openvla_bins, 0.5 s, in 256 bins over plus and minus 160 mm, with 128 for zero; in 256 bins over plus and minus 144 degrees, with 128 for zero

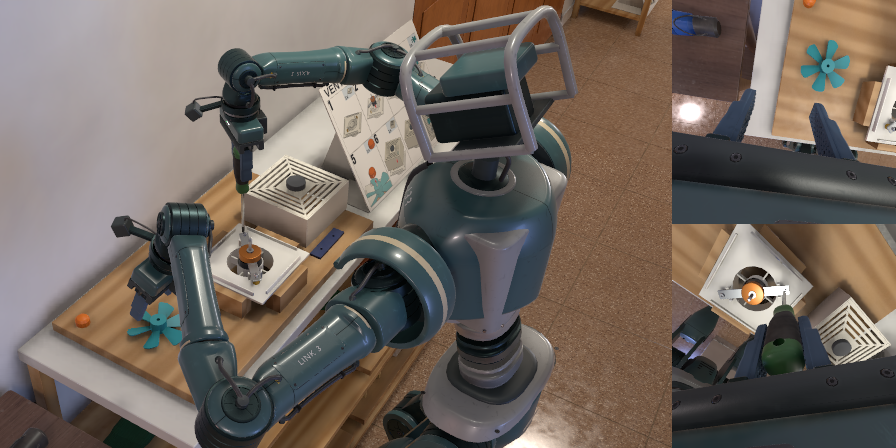R -176 -104 1641, -5 77 63, -41 -59 70, 31. L -293 121 1395, -37 58 73, 53 -52 67, 60. Base. Camera 1220, 6 -77 -63

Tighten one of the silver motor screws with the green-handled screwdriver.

128 128 128 131 86 93 58 128 128 128 128 128 128 139 128 128 128
